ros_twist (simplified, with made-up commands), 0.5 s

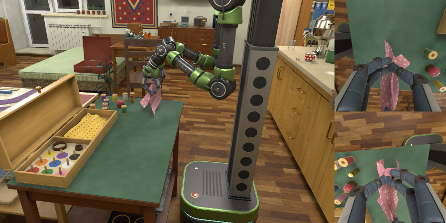R 424 -96 895, 0 1 -100, -100 1 0, 0, tips 0 -10 141, 12 7 142, -12 -2 145. L 425 84 894, 0 0 -100, 100 -1 0, 0, tips 0 4 141, 12 -6 143, -12 -5 144. Base. Camera 174 1341 1371, 12 -90 -42, -99 -13 1

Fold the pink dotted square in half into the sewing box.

right_twist: {linear: {x: 0.000, y: 0.001, z: 0.000}, angular: {x: 0.00, y: 0.00, z: 0.00}}
right_gripper: {position: 0.000}
right_thumb: {thumb_x: 0.000, thumb_y: 0.000, thumb_z: 0.000}
right_index: {index_x: 0.000, index_y: 0.000, index_z: 0.000}
right_middle: {middle_x: 0.000, middle_y: 0.000, middle_z: 0.000}
left_twist: {linear: {x: 0.000, y: 0.001, z: 0.000}, angular: {x: 0.00, y: 0.00, z: 0.00}}
left_gripper: {position: 0.000}
left_thumb: {thumb_x: 0.000, thumb_y: 0.000, thumb_z: 0.000}
left_index: {index_x: 0.000, index_y: 0.000, index_z: 0.000}
left_middle: {middle_x: 0.000, middle_y: 0.000, middle_z: 0.000}
cmd_vel: {linear: {x: 0.000, y: 0.150}, angular: {z: 0.000}}
